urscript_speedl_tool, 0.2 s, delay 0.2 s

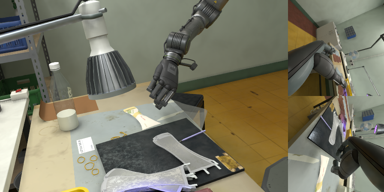R -12 425 907, -62 79 -4, 8 2 -100, 6, tips 21 39 128, 21 73 129, 7 52 89, -12 48 79, -26 47 71. L 754 303 280, -99 -17 0, 4 -23 97, 114, tips 18 13 147, 25 -124 148, 5 -124 149, -15 -125 145, -33 -123 122. Camera 1276, -5 39 92, 99 12 0

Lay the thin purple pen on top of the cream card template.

speedl(in_tool([0.018, 0.053, -0.018, -0.37, 0.01, -0.54]), a=5) # right
rq_move(242) # right
set_thumb([0.000, 0.000, 0.000]) # right
set_index([0.000, 0.000, 0.000]) # right
set_middle([0.000, 0.000, 0.000]) # right
set_ring([0.000, 0.000, 0.000]) # right
set_little([0.000, 0.000, 0.000]) # right
speedl(in_tool([0.000, 0.000, 0.000, 0.00, 0.00, 0.00]), a=5) # left
rq_move(0) # left
set_thumb([0.000, 0.000, 0.000]) # left
set_index([0.000, 0.000, 0.000]) # left
set_middle([0.000, 0.000, 0.000]) # left
set_ring([0.000, 0.000, 0.000]) # left
set_little([0.000, 0.000, 0.000]) # left
